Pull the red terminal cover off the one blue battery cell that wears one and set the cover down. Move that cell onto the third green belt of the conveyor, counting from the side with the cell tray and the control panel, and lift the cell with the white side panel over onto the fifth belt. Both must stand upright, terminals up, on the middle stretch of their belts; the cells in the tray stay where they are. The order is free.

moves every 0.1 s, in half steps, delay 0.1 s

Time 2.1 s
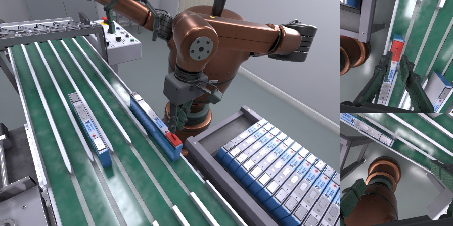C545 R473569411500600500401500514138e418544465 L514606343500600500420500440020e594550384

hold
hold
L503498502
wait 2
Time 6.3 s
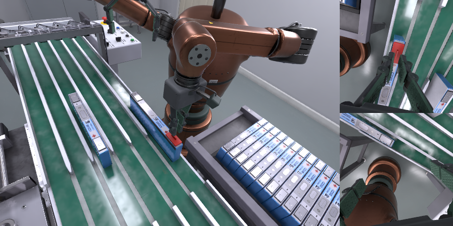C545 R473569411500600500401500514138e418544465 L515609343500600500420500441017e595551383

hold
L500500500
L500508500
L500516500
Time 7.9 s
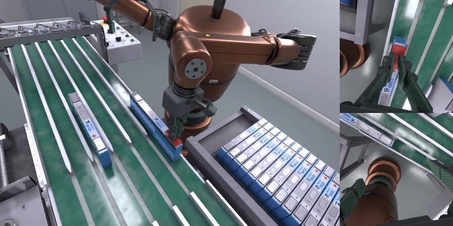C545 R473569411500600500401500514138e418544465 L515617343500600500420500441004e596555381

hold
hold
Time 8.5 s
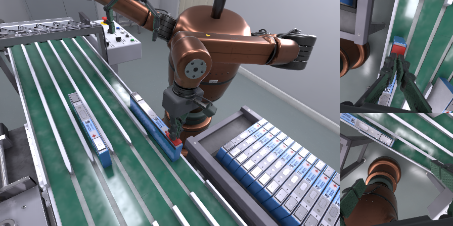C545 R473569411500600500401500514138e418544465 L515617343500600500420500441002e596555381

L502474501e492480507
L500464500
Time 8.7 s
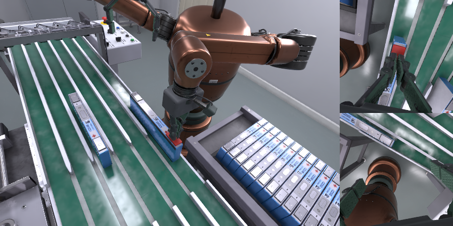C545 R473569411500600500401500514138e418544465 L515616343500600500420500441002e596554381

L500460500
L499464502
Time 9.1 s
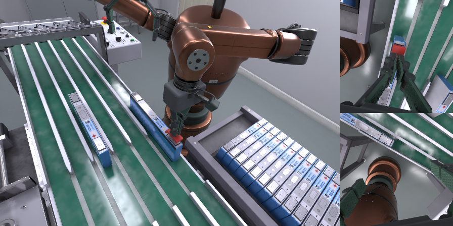C545 R473569411500600500401500514138e418544465 L515611343500600500420500440002e595551383

hold
hold
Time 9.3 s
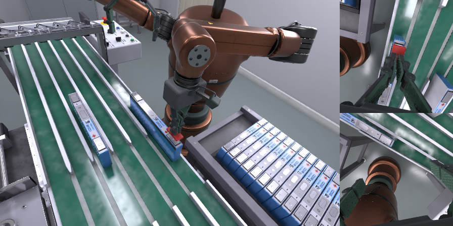C545 R473569411500600500401500514138e418544465 L514609343500600500420500441002e595551383

L502498501
hold
L504498498
L511498488
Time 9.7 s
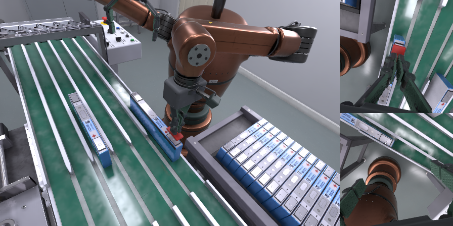C545 R473569411500600500401500514138e418544465 L514609343500600500420500441002e595551383

L520500473
L540500450
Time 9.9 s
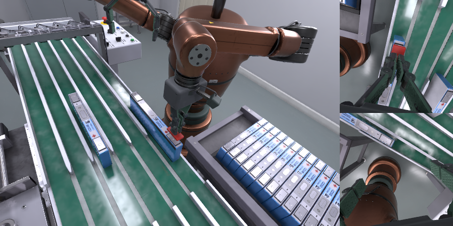C545 R473569411500600500401500514138e418544465 L515609342500600500420500441002e595551383

L557500428
L574504405
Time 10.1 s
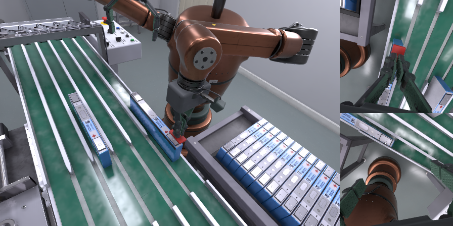C545 R473569411500600500401500514138e418544465 L519609337500600500420500441002e596552382

L582514394
L574548405
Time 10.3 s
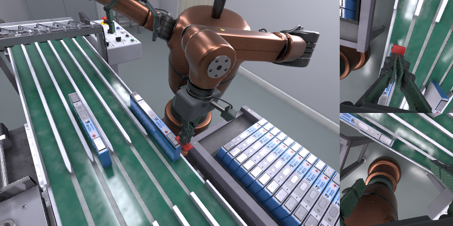C545 R473569411500600500401500514138e418544465 L523609332500600500420500441002e597553382

L558586426e520548480
L535620456e522556477
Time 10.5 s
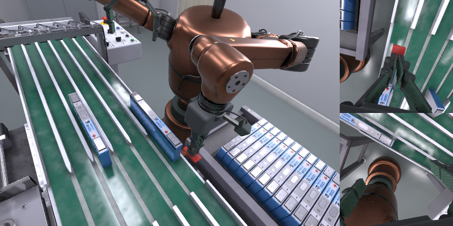C545 R473569411500600500401500514138e418544465 L529612324500600501420500440002e598555381

L520634477e524560478
L508628493e522556481
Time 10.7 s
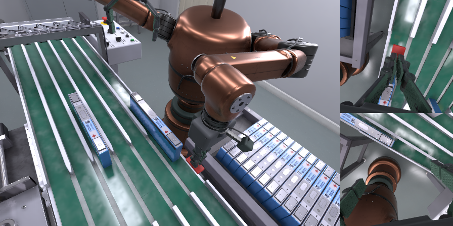C545 R473569411500600500401500514138e418544465 L531621321500600501420500440002e599559379

L502608497
L500580500
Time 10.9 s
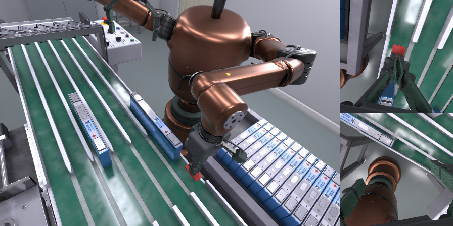C545 R473569411500600500401500514138e418544465 L532631320500600500420500441002e601564377

L500556500499498502514
L502532501500500500510
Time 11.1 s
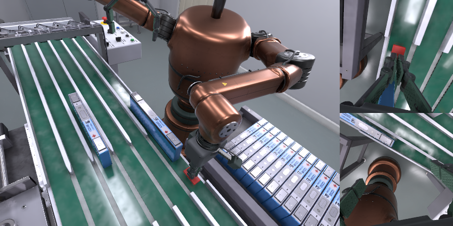C545 R473569411500600500401500514138e418544465 L532637320500600500420500441002e602567376

L502516501
L502504501500500500500
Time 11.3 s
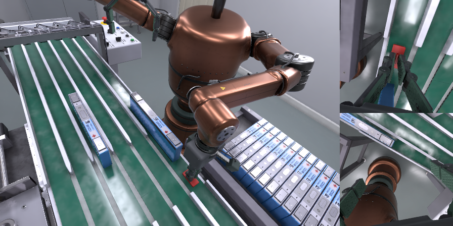C545 R473569411500600500401500514138e418544465 L532640320500600500420500440013e602569376

hold
hold
hold
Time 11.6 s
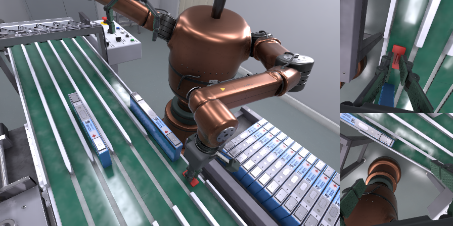C545 R473569411500600500401500514138e418544465 L532640320500600500420500440016e602569376

R498502499500516500492 L500486500
R495504494500532500483 L500470500500500500504
R491510488500548500500 L500442500
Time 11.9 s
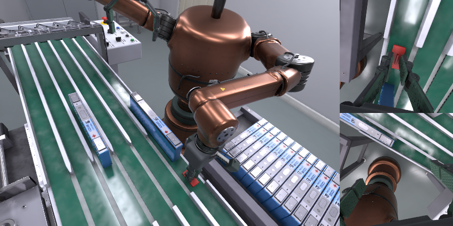C545 R473569411500600500401500515137e418544465 L532640320500600500420500440016e602569376

R487514480500554500483 L502418501500500500522
R482518474500556500500 L502392501
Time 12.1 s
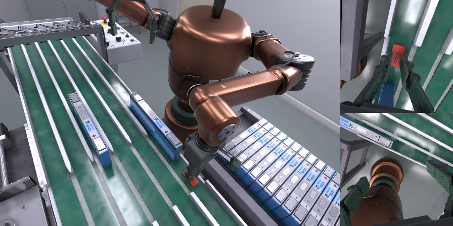C545 R472570410500600500403500526122e418544465 L532637320500600500420500440020e602568376

R478522469500556500491 L502374501500500500535
R474526461500556500500 L504362505e482430524
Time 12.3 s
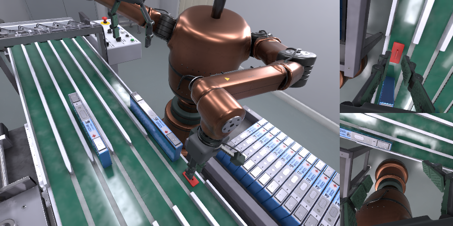C545 R471571409500600500408500540113e417544465 L532630320500600500420500440031e601565377

R471530456500556500487 L510360510500500500539
R466534449499558502500 L529368524
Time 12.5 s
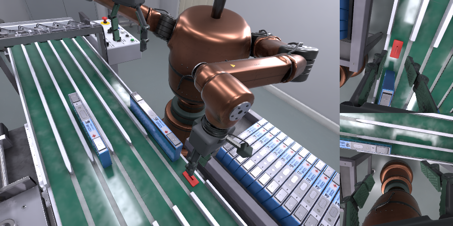C545 R469574405500600500417500556103e417545464 L532618320500600500420500440053e600558379

R464538448499558502487e499504494 L550380540500500500540
R464538445499558502500 L574404558
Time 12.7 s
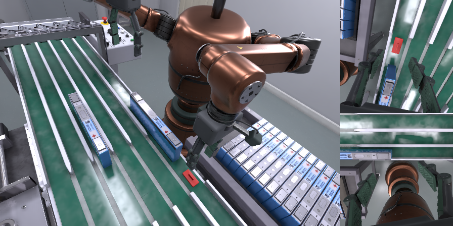C545 R467575402500600501424500564097e417546463 L533610321500600500420500440066e600555380

R464538445499556502486 L592424571500500500540
R464538445499556502500 L603442580503500500533
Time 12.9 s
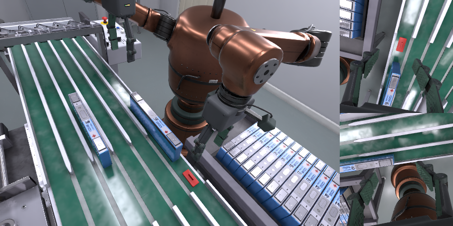C545 R463579397500600501437500578087e417546462 L539600326500600499420499440088e612548381

R462538444499556502487 L608452583503500500540
R462538444500556500500 L603458580503500500534
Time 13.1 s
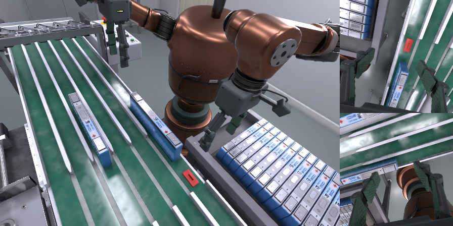C545 R461582393500600501449499586078e417547461 L547596331500600499420499440106e622545383

R462538444497556500487 L594462575503500500527e612470531
R464538445497556500500 L574470561
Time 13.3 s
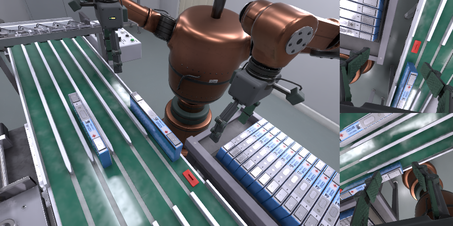C545 R458584390500600501459499591071e417547460 L553594336500600499420499440119e628543384

R462540444499556502490e504504481 L555480546
R462538444499556502500 L534488528
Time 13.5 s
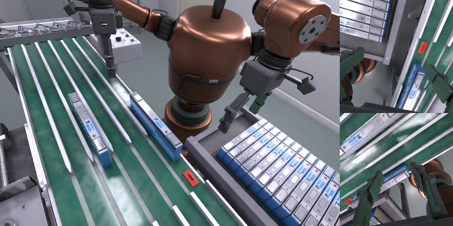C545 R456587386500600501472500596063e417548459 L559591341499600499420499440137e636541386

R462538444500558500500
R464538445499558502500
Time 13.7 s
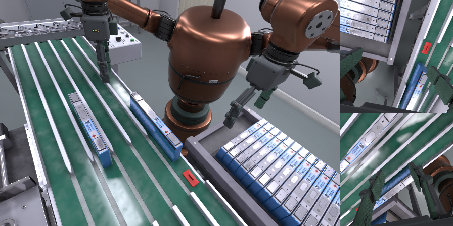C545 R452591380500600501490499600058e418548456 L563589344499600499420499440138e640540388

R461540446499558502500
R462538444499556502500
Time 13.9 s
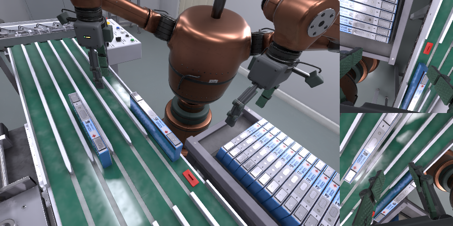C545 R450593377500600501502499600058e418549455 L563589344500600500420500440138e640540388

R464538445497556500500
R465538446497556500500
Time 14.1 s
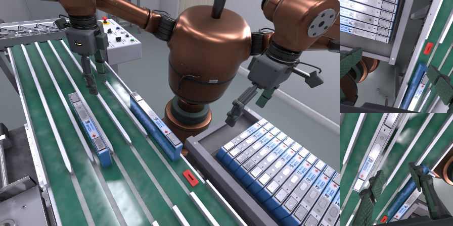C545 R447596373500600501516499599058e419549453 L563589344500600500420500440138e640540388

R464536448497556500500
R466534452499556502500
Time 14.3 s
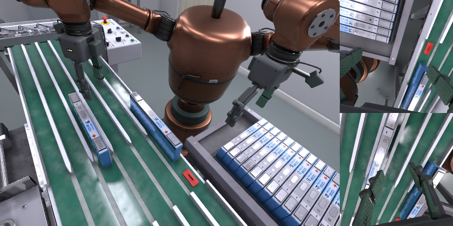C545 R444599368500600500534499594058e420551449 L563589344500600500420500440138e640540388

R470530457499556502500
R475524464499556502500e511502476
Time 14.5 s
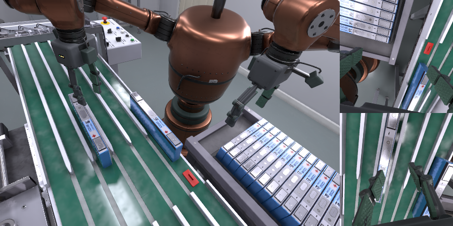C545 R442601365500600501544499590058e420551448 L563589344500600500420500440138e640540388

R480520470500558500500e510502480
R484516478500558500500e508500486
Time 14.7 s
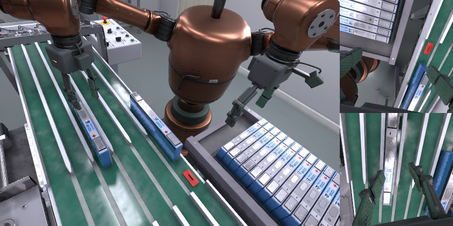C545 R440604362500600501557500582058e421552446 L563589344500600500420500440138e640540388

R489510482499554502500e507500488
R493506490499540502500e504498495
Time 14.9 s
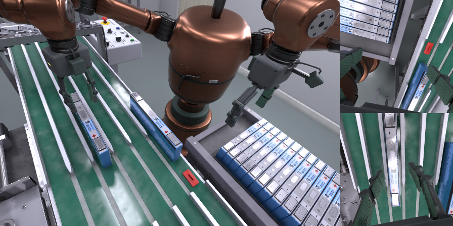C545 R438605360500600501568499573058e422552444 L563589344500600500420500440138e640540388

hold
hold
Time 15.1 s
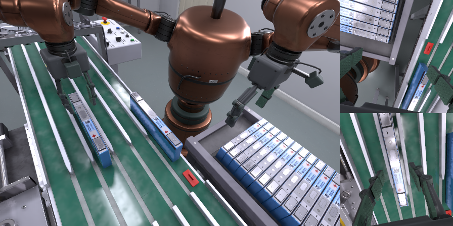C545 R437606359500600501577499563058e422552443 L563589344500600500420500440138e640540388

R500500500
hold
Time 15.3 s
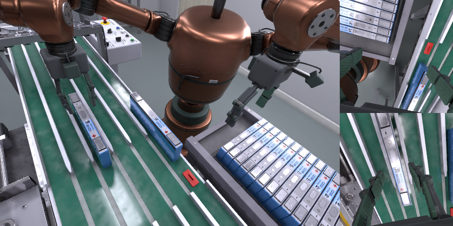C545 R437606359500600500580500560058e422552443 L563589344500600500420500440138e640540388

hold
R502512501
R502528501
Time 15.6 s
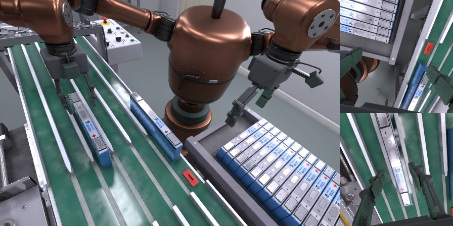C545 R437606359500600500580500560058e422552443 L563589344500600500420500440138e640540388

R499554502
R499578502
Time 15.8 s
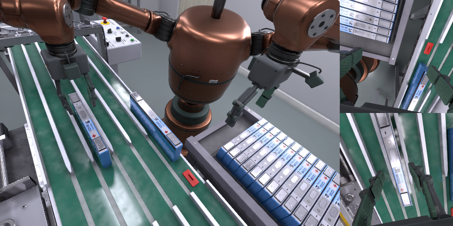C545 R437608359500600500580500560058e422553444 L563589344500600500420500440138e640540388

R499596502
R500600500
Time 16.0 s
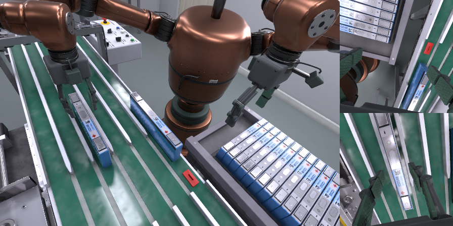C545 R437612359500600500580500560058e421554444 L563589344500600500420500440138e640540388

R500588500
R500568500
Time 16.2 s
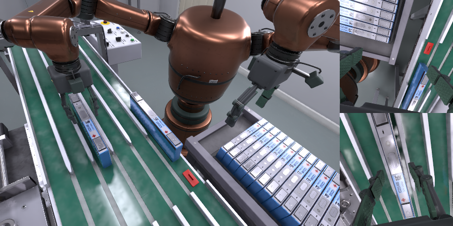C545 R437620359500600501580500560058e420556444 L563589344500600500420500440138e640540388

R502542501
hold
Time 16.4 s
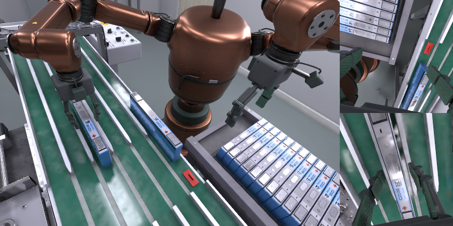C545 R437627359500600501580500560058e419559443 L563589344500600500420500440138e640540388

hold
R500502500500500500460
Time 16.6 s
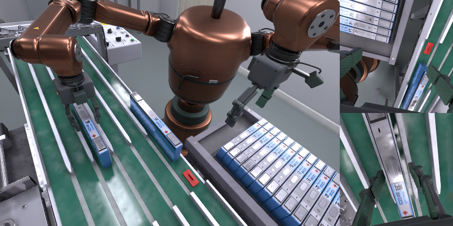C545 R437628359500600500580500560058e419559443 L563589344500600500420500440138e640540388

R500500500500500500460
R500498500500500500460
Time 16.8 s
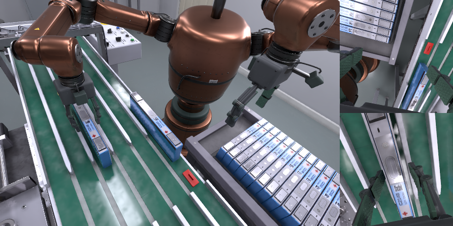C545 R437629359500600500580500560057e419559444 L563589344500600500420500440138e640540388

R502498501500500500460
R502498501500500500460
